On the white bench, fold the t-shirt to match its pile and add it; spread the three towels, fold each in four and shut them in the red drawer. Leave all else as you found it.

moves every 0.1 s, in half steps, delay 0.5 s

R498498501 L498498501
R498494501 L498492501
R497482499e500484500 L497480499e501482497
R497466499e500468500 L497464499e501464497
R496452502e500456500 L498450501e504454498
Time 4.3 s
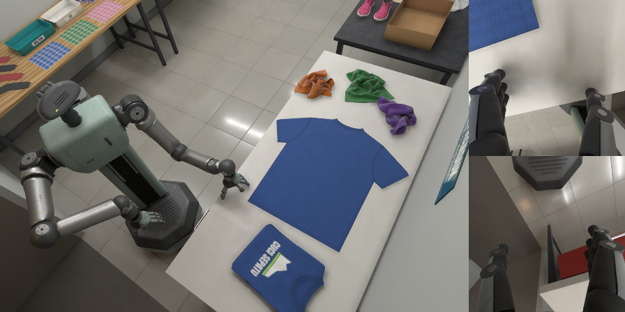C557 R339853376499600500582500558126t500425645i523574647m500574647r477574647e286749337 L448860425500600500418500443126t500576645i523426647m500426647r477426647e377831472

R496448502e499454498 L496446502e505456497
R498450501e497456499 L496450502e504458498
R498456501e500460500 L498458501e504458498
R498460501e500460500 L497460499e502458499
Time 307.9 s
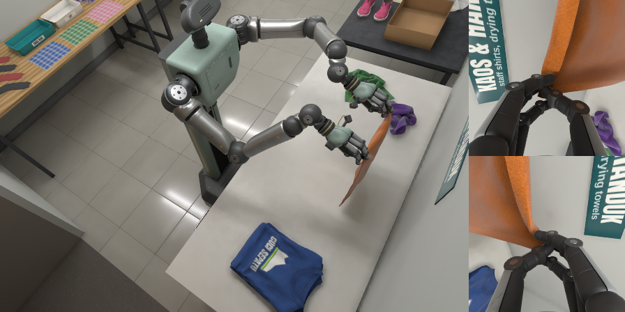C557 R577740389572545447537411474000t500502640i523490641m500512649r477489641e464769424 L610739439573543447464590525000t500499641i523503642m500483651r477510640e558724553

R482524510503498501500 L481524508501498502500
R481524511502498503500 L479528512502498503500
R477528513502500503500 L477528513504498502500
R474528515504500502500 L477530516
R471532518504500502500 L471534518501500502500
R468532520502500503500 L467532523e502514518
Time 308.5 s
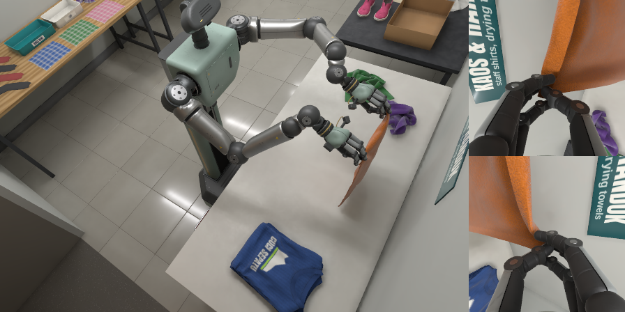C557 R576743391572546449538411473000t500502640i523490641m500512649r477489641e462773425 L609743440573545448463590525000t500499641i523503642m500483651r477510640e558725553

R461534524502500503500 L462532526499502503500
R458534527502500503500 L456534528
R453534530503500505500 L451536531499502503500
R449538532503502505500 L448540533499504503500
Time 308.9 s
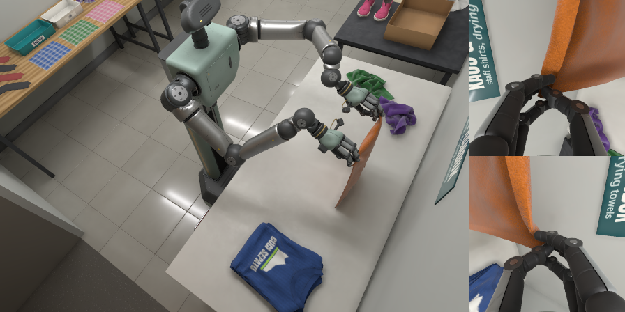C557 R571750394571549450540413471000t500502640i523490641m500512649r477489641e458778426 L604750444573546450462589526000t500499641i523503642m500483651r477510640e558729555

R448542533503502505500 L449542535501504504500
R449544532503500505500 L448544533e500520524
R449550532505500507500 L446548535503504505500e497516524
R447552532505500507500 L446552535505504507500e496518522
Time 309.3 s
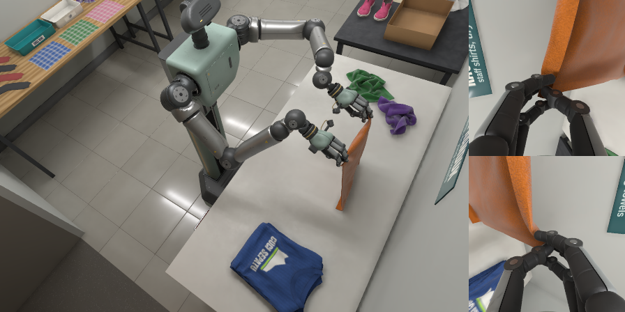C557 R562758400570552451543415470000t500502640i523490641m500512649r477489641e451785426 L595758449571547448461588526000t500499641i523503642m500483651r477510640e558734561

R448554533506498508500 L448554533505504507500e496522522
R446558535506498508500 L446556535505504507500e495528525
R448556533505500507500 L446556537505504507500e495528525
R446560537506500508500 L443560537505506507500e493524529
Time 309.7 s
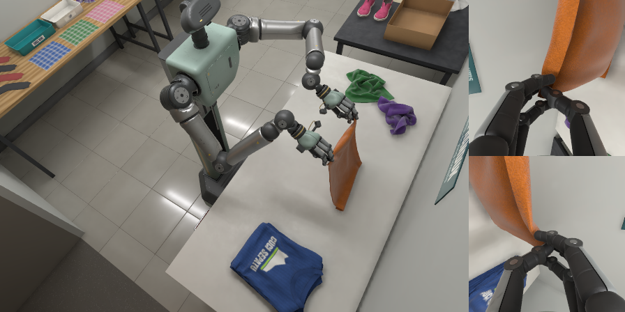C557 R551769407568556452546417467000t500502640i523490641m500511649r477489641e441791425 L584769457569550447459587528000t500499641i523503642m500483651r477510640e558738568

R446560534506498508500 L446560534505506507500e491522530
R446560534506498508500 L446560534505504507500e492524527
R446562537507498510500m500481492 L443562537505502507500e490526521
R447560536507498510500 L444560536506500508500
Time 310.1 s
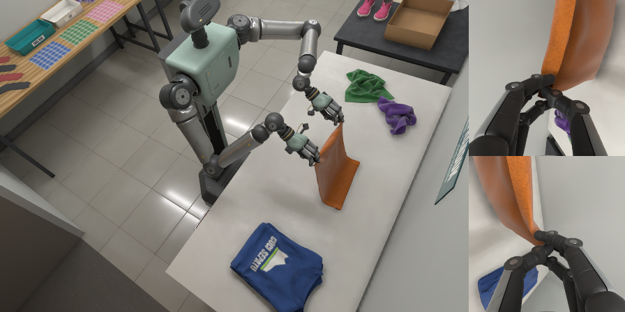C557 R538783415565562455551422464000t500502640i523490641m500511649r477489641e429796425 L572783465564555446456583533000t500500641i523503642m500483651r477510640e556743573

R448562533507498510500 L446560534507498510500
R449560532507498510500 L448558533508498509500
R448562533507498510500 L446560535508496509500
R448558533507498510500 L448558533508496509500
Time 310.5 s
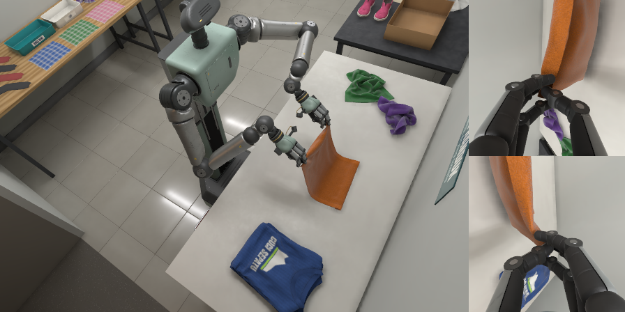C557 R527797423561568459556427462000t500502640i523490641m500511649r477489641e417799425 L560797473560560446452580537000t500500641i523503642m500483651r477510640e554749579

R450558534507496510500 L448556531506496508500
R452558533507498510500 L449556532506496508500
R452556533507498510500 L449556532507498507500e472548516
R454556532507498510500m500481492 L453556530507498507500e469548529
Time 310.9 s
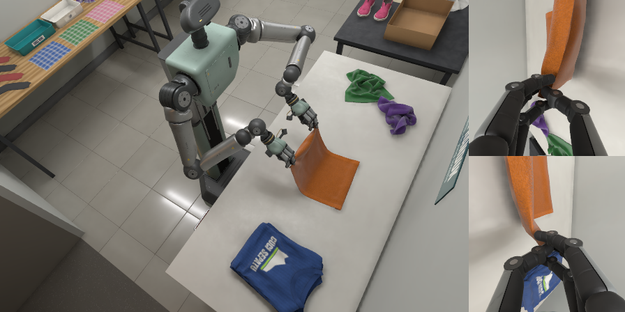C557 R516810430556574464562433459000t500502640i523490641m500511648r477489641e405800425 L549811480556567451446574540000t500500641i523503642m500483651r477510640e552756579

R455554530507498510500 L455554530506496508500e476532529
R457554529507498510500 L455552530507496510500e491516516
R459550528507500510500 L458548527507498510500e493508507
R459550528507502510500 L459548525508500512500e487512506
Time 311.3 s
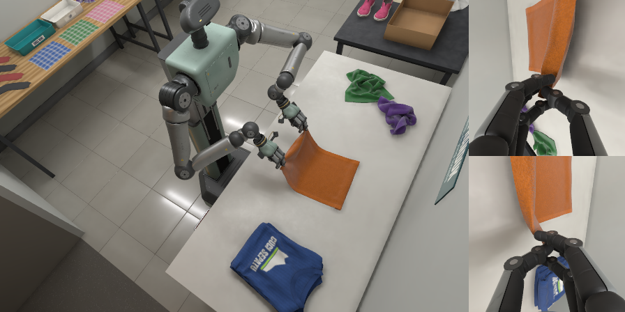C557 R507822436552579468567439457000t500502640i523490641m500511648r477489641e395800426 L540822486553572455442570542000t500500642i523503642m500483651r477510640e547766580

R462546526507502510500 L462544526509500513500e489516505
R464546525507502510500 L462544526509500513500
R466542525506502508500 L465542524507498510500
R467540523506502508500 L467540523507498510500
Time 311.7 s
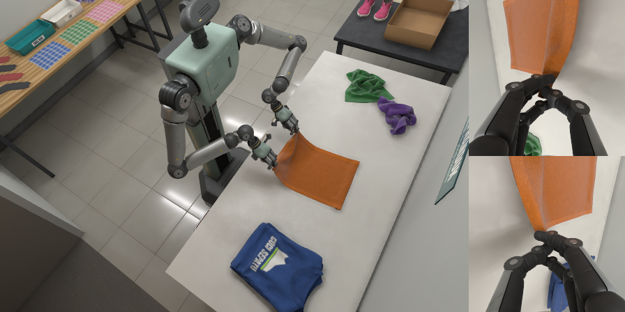C557 R496835443545585473572447455000t500502640i523490641m500511648r477489641e387799428 L529835493549578461435562544000t500500642i523503642m500483651r477510640e543771584

R469538521506502508500 L470536520507500510500
R473536521505502507500 L472534519507500510500
R474532518505502507500 L474532518506500508500
R477528516503502505500 L474528515506500508500e498506494
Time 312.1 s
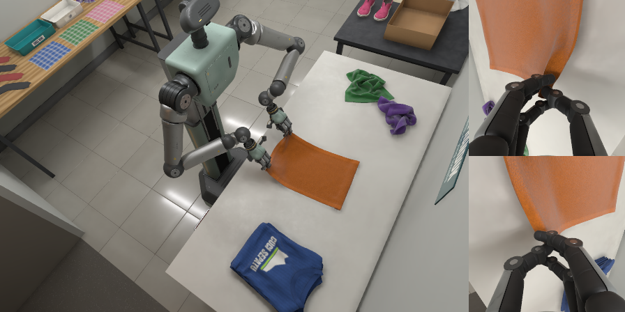C557 R489845448539589477575455451000t500502640i523490641m500511648r477489641e383799429 L522845498542584466430554547000t500500642i523503642m500483651r477510640e542773585

R486516512502502503500 L487516509
hold
hold
L498498501
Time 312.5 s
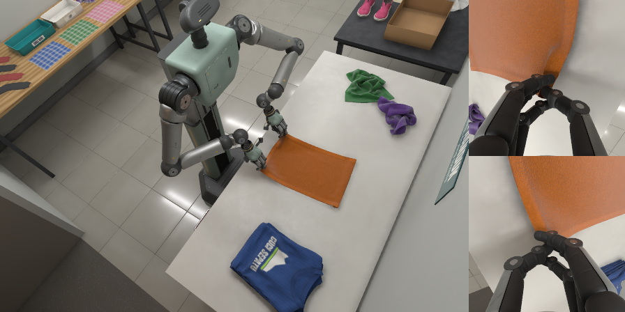C557 R483853452534592479576461448000t500502640i523490641m500511648r477489641e380799431 L516853502536588470427547549000t500500642i523503642m500483651r477510640e541775585

hold
hold
hold
hold
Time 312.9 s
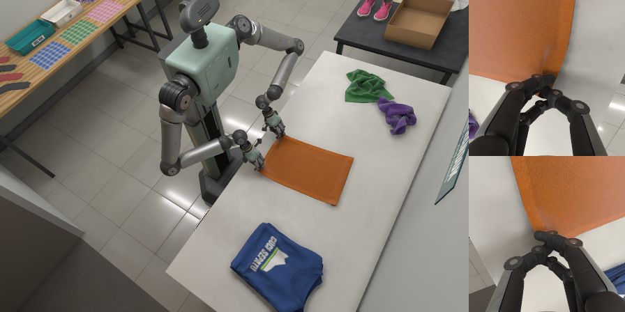C557 R482854453533592480576462448000t500502640i523490641m500511648r477489641e380799432 L515854503535589471426545550000t500500642i523503642m500483651r477510640e541775584

hold
L500500500
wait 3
R498502501t500508495i500503502m500485493r500504502 L498502501t500489493i500497501m500523491r500496502
R498506501t500491501i500516504m500500497r500520505 L499506503t500506500i500484504m500507495r500483505
R497506502t500473504i500536506m500511498r500532506 L499506503t500522503i500475505m500490496r500470506
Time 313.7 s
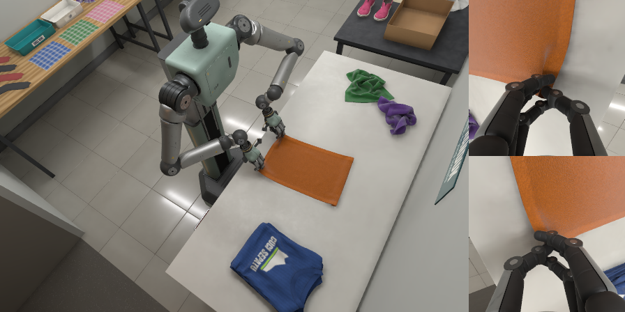C557 R482854453533592480576462448000t500502640i523490641m500511648r477489641e380799432 L515854502535589471426545550000t500500642i523503642m500483651r477510640e541775584

R497504502t500467504i500539504m500519499r500534504 L498504501t500528504i500472504m500488497r500467505
R497504502t500470504m500517500 L497504502t500531503i500480502m500483497r500472502
R497502502i500516500m500515500r500518500 Lt500523501i500484500m500485498r500478500
R496502501m500508500r500511500 L498500504t500513500m500489498r500482499
L498500504m500493499r500485499
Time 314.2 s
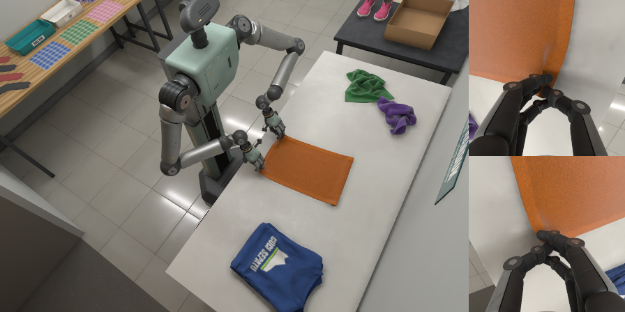C557 R482855453533592480576462448008t500490642i523510646m500515646r477509646e380799432 L515856503535589471426545550011t500509643i523487646m500481648r477492645e542774584

R494500502 L499500506t500501500
R492498503 L497500507m500499500
R487496502 L491498511m500502500r500499500
R478494503 L488494518m500503501r500503501
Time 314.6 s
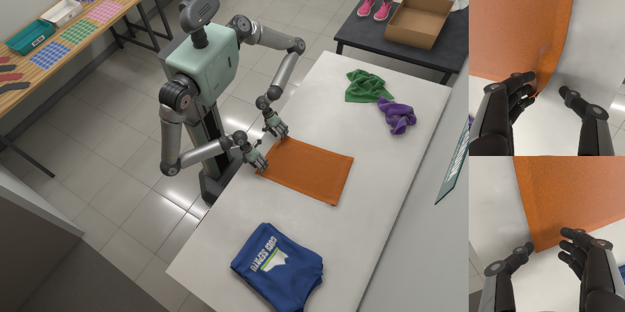C557 R481856453533592480576462448048t500467645i523532646m500532647r477531646e379799431 L515856503535589471426545550053t500534645i523468646m500463646r477465646e542773583

R472492505 L487490523m500504501r500507501
R471488503 L486486526m500504501r500507501
R477482499499500498500 L493482524m500504500r500506500e502488513
R484476494 L501476519501502497500r500503500e499492520
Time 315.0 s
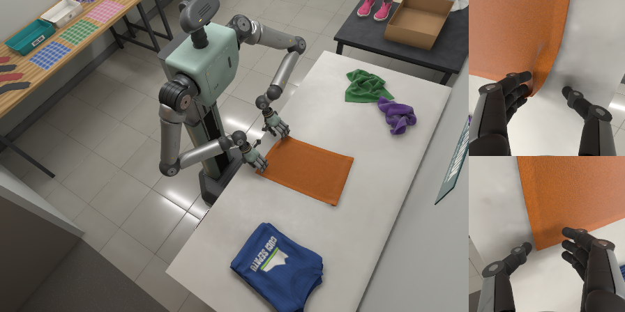C557 R480856453533592480576462448049t500466645i523533646m500533647r477533646e378798430 L514856504535589471426545550056t500535645i523467646m500461645r477458646e543772584

R494464487497500499500 L510466510m500501500e484512533
R500456486 L513458505499504498500e464532536
R503456483497498499500 L518458505499504498500e462540526
R503468491 L515468504501502497500e468540507
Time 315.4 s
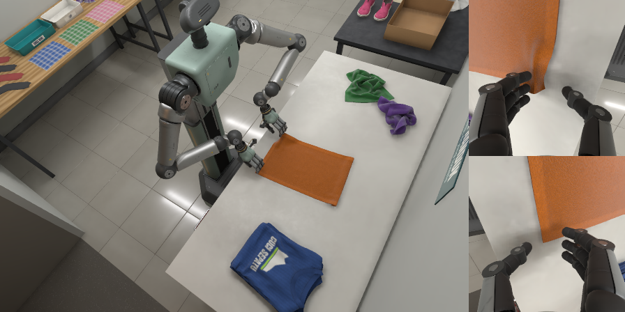C557 R474853453533592479576461448049t500466645i523533646m500533647r477533646e376793424 L512853510535589471426546550051t500535645i523467646m500466646r477466646e544769587

R506476491497500499500 L514476503501502497500e482526491
R507480493 L514482500e503508479
R509478492 L512482497501502497500e538474457
R509476492499500498500 L517478500e561436444
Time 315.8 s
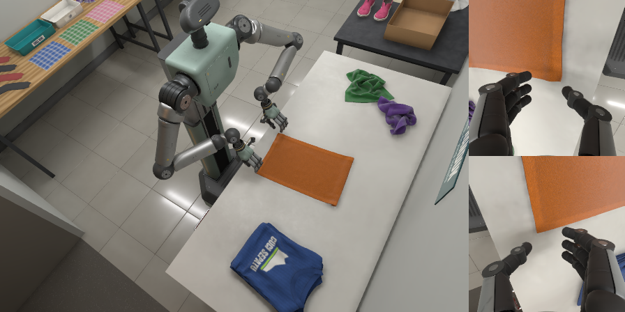C557 R474845450533592478576460449049t500466645i523533646m500533647r477533646e373794426 L515845511535588469428547551050t500535645i523467646m500467646r477466646e538774594

R517470486 L531472503e552428467
R530464480499500498500 L543466499503500498500e538440488
R537462477499500498500 L549462493502502496500e531438496
R541464472496500498500 L553464488e529432504
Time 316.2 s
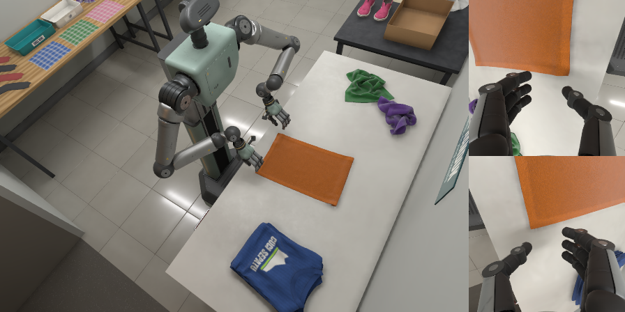C557 R476840448534591478576459449049t500466645i523533646m500533647r477533646e374795428 L518840510536588468430548552050t500535645i523467646m500467646r477466646e539775589

R546468468 L558468485501500497500e523438513
R548470467499500498500 L558472482501500497500e512454518
R548474467 L559474479
R543478471499500498500 L551478482499502498500
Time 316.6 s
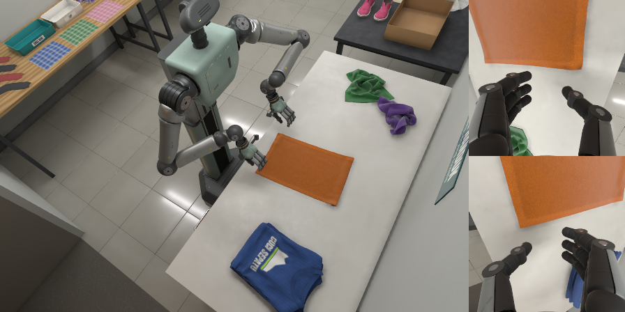C557 R483832443535591477576458450049t500466645i523533646m500533647r477533646e378800434 L528832509538587469431549553050t500535645i523467646m500467646r477466646e549760585

R525486483 L530486491
hold
R497498499
L494498499
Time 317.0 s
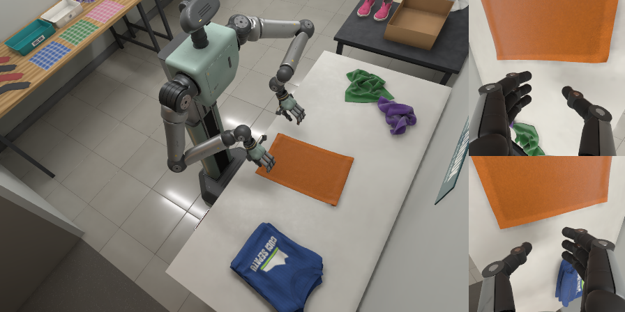C557 R494827436536590476575457450049t500466645i523533646m500533647r477533646e389806441 L541827505539587469432550554050t500535645i523467646m500467646r477466646e552750588

hold
R498500501
B500502500
B501508500
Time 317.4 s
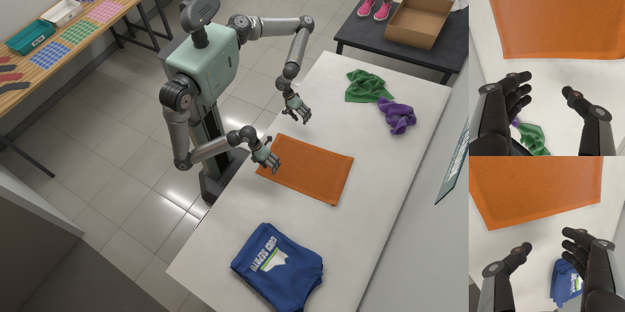C557 R496825435536590476575456451050t500466645i523533646m500533647r477533646e393807442 L543826505539587469432550554050t500535645i523467646m500467646r477466646e552748590

B502516500
B503524500
B504532501
B505538501
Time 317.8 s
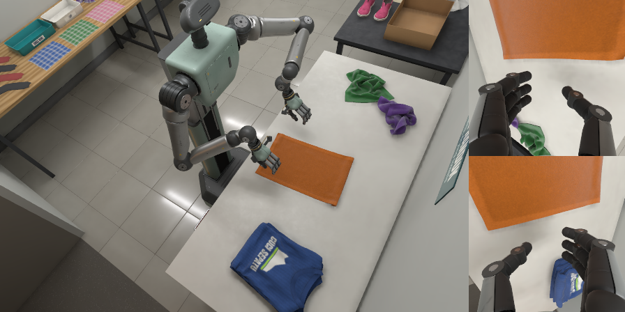C557 R496826435536590476575456451050t500466645i523533646m500533647r477533646e393807442 L544826505539587469432550554050t500535645i523467646m500467646r477466646e552748590

B505544501
B506549501
B507556501
B507560501
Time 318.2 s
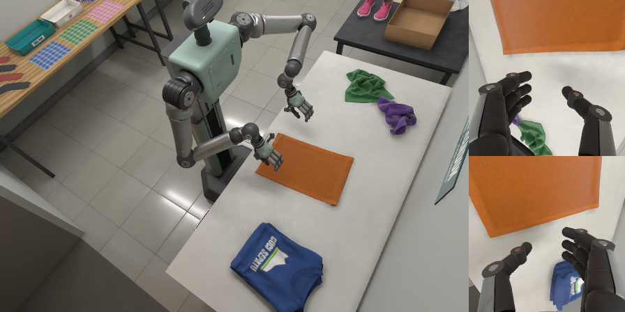C557 R503826442537590476575456451050t500466645i523533646m500533647r477533646e399807449 L550826512539587469433550554050t500535645i523467646m500467646r477466646e559748598

B507563501
B508566501
B509569501
B509570501
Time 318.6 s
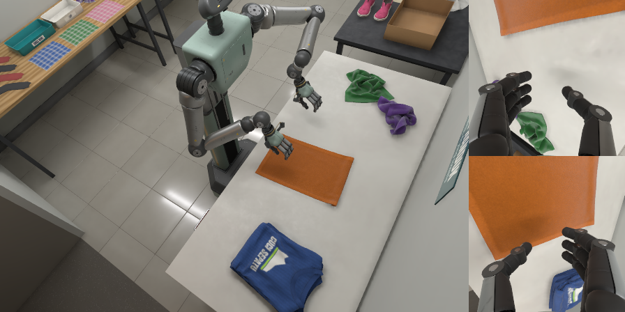C557 R519826461537590476575456451050t500466645i523533646m500533647r477533646e414807465 L566826531539587469432550554050t500535645i523467646m500467646r477466646e573748614

B509569501
B508568501
B508566501
B508565501
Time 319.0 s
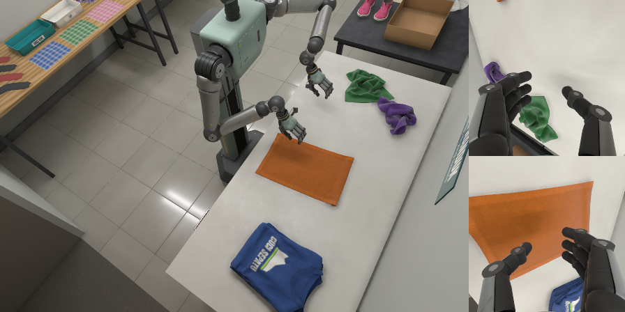C557 R539825484537590476575456451050t500466645i523533646m500533647r477533646e433807487 L586826554539587469432550554050t500535645i523467646m500467646r477466646e592748636

B508561501
B507558501
B506551501
B505545501
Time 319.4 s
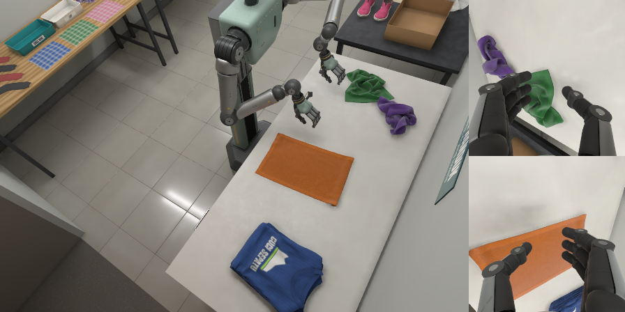C557 R559825506537590476576456451050t500466645i523533646m500533647r477533646e453806509 L606826577539586469432550553050t500535645i523467646m500467646r477466646e611748660

B505540500
B504533500
B503526500
B502519500
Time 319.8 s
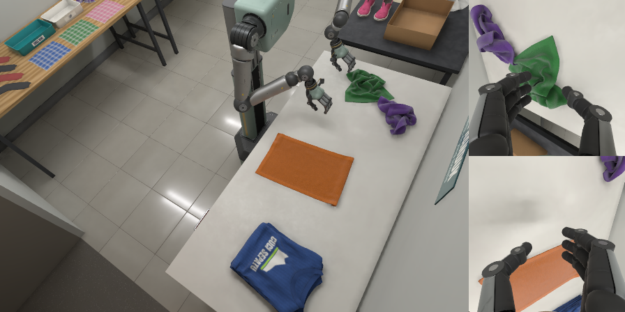C557 R574825523536590476576456452050t500466645i523533646m500533647r477533646e470807528 L620826594539587469432550553050t500535645i523467646m500467646r477466646e627748679

B501510500
hold
hold
hold
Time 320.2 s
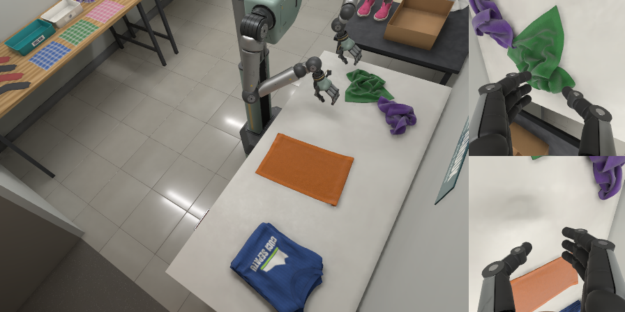C557 R584825535537590476576456452050t500466645i523533646m500533647r477533646e480807540 L630826605539587469432550553050t500535645i523467646m500467646r477466646e637748690

hold
hold
hold
B506504499
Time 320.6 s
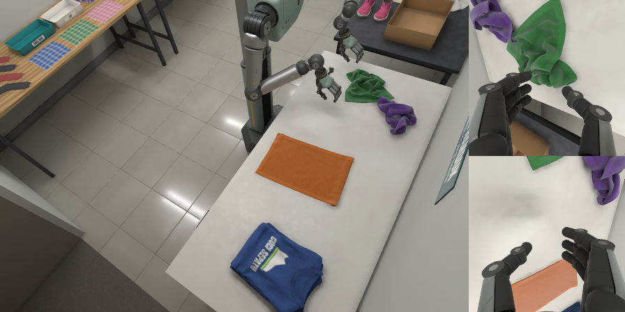C557 R585825536537590476576456452050t500466645i523533646m500533647r477533646e481807542 L631826607540586469432550553050t500535645i523467646m500467646r477466646e639748692

B517513499
B528521498
B533524497
B527520498
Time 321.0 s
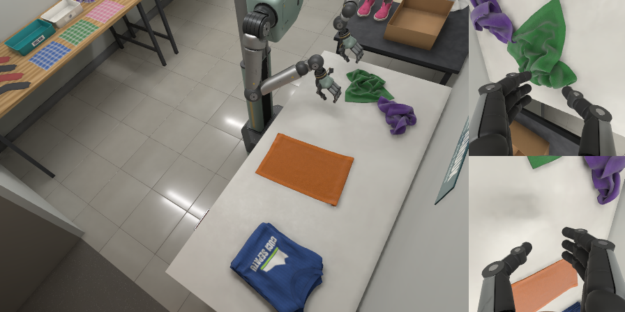C557 R585825537537590476576456452050t500466645i523533646m500533647r477533646e481807542 L631826607539587469432550553050t500535645i523467646m500467646r477466646e639748693

B515512499
hold
hold
hold
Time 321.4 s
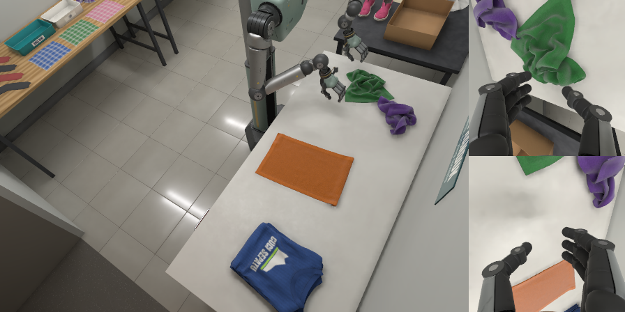C557 R600826537536590476576456451050t500466645i523533646m500533647r477533646e493807543 L646826607539587469432550554050t500535645i523467646m500467646r477466646e652748692

hold
hold
hold
hold
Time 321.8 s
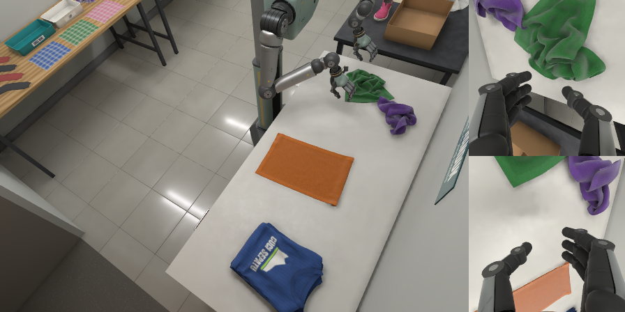C557 R600825537537590476575456451050t500466645i523533646m500533647r477533646e497806543 L647825607540586469433551554050t500535645i523467646m500467646r477466646e657748692

hold
hold
R502498506502504499500 L504496488501500502500
R509500513504510499500 L515496475501500504500
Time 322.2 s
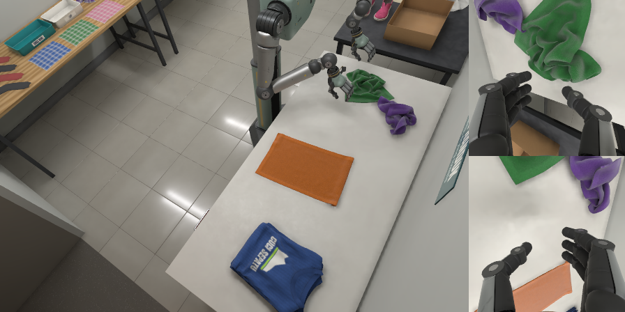C557 R602826537536590476576457451050t500466645i523533646m500533647r477533646e498807543 L649826607539587469432550554050t500535645i523467646m500467646r477466646e656748692

R514500517506512501500 L520494469500500507500
R515500522507514500500 L521494467500500507500
R514498524509516499500 L521492464500502507500
R513498527509516499500 L523494463500502507500
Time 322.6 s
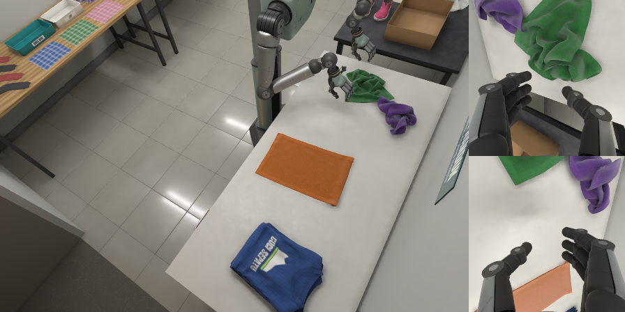C557 R602825538536590476574456449050t500466645i523533646m500533647r477533646e498806542 L649825605538587469432549554050t500535645i523467646m500467646r477466646e657748692

R513498527509518499500 L525494459501500509500
R516500528509520499500 L527494455501500509500
R518500527511520498500 L529496454501500509500
R517500529512520499500 L530496455501500509500
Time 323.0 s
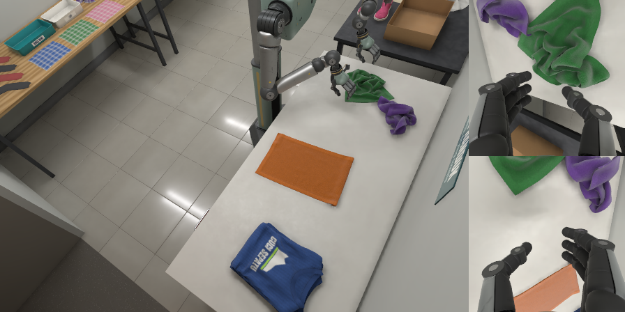C557 R606826542534591477568460439050t500466645i523533646m500533647r477533646e504806540 L654824598533589469429545554050t500535645i523467646m500467646r477466646e658747688

R516500528512522499500 L527496458500502510500e505492465
R516500528512524499500 L527496458501500512500
R515500526512524499500 L526498460501496512500
R515502526513526501500 L526498460502490511500
